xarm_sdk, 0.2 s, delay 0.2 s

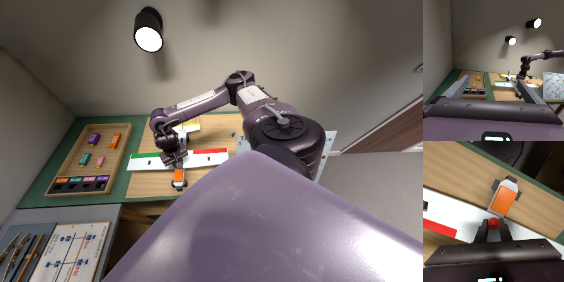R 409 -205 99, 0 0 -100, 34 94 0, 23. L 449 398 402, 48 -88 -7, -87 -48 11, 110. Base. Head -53 55. Camera 98 -56 729, 34 -46 -82, -80 -60 0
right.set_servo_cartesian([408.7, -204.6, 98.7, -179.9, -0.1, 160.2])
right.set_gripper_position(178)
left.set_servo_cartesian([448.6, 398.3, 402.2, 123.4, -82.8, -4.7])
left.set_gripper_position(850)
base.move(0.0, 0.0, 0.0)
head.move(-53.3, 54.9)

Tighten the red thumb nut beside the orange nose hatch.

right.set_servo_cartesian([408.5, -204.6, 98.9, -179.9, -0.2, 161.2])
right.set_gripper_position(294)
left.set_servo_cartesian([448.7, 398.2, 402.2, 123.2, -82.7, -4.5])
base.move(-0.1, -0.1, 0.0)
